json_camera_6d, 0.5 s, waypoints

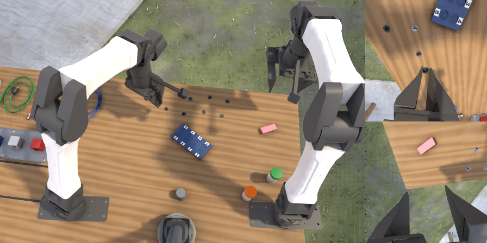R 296 -92 863, -1 38 92, -100 -6 2, 75. L -75 -57 924, 2 43 90, -57 75 -35, 14. Camera 868, -2 -44 -90
{"right": {"position": [0.296, -0.092, 0.863], "rotation": [-0.067, 0.923, -0.380, -0.998, -0.064, 0.020], "gripper": 0.075}, "left": {"position": [-0.075, -0.057, 0.924], "rotation": [0.821, 0.507, -0.261, -0.570, 0.745, -0.346], "gripper": 0.014}}

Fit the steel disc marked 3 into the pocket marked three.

{"right": {"position": [0.296, -0.092, 0.863], "rotation": [-0.066, 0.923, -0.380, -0.998, -0.064, 0.020], "gripper": 0.075}, "left": {"position": [-0.016, 0.008, 0.886], "rotation": [0.660, 0.671, -0.337, -0.751, 0.601, -0.272], "gripper": 0.014}}
